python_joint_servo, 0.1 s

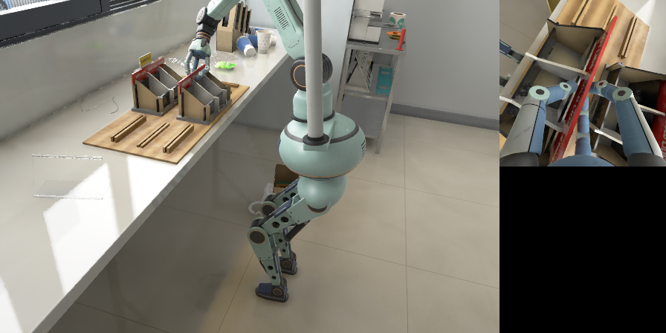R joints 20 22 101 42 72 -42, 439 -4 992, -3 64 -77, 100 1 -3, 17, tips 0 -18 146, 13 8 146, -13 9 146. Torso joints 242. Base. Camera -254 1450 1544, 25 -82 -52, -95 -32 5
arm.servo_j([0.344, 0.380, 1.767, 0.730, 1.250, -0.734])
arm.gripper.move(0.017)
arm.move_thumb(0.000, -0.018, 0.146)
arm.move_index(0.013, 0.008, 0.146)
arm.move_middle(-0.013, 0.009, 0.146)
torso.move(0.242)
base.move(0.000, 0.000, 0.000)

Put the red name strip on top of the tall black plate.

arm.servo_j([0.358, 0.356, 1.748, 0.717, 1.290, -0.714])
arm.gripper.move(0.049)
arm.move_thumb(0.000, -0.037, 0.147)
arm.move_index(0.032, 0.018, 0.147)
arm.move_middle(-0.032, 0.019, 0.147)
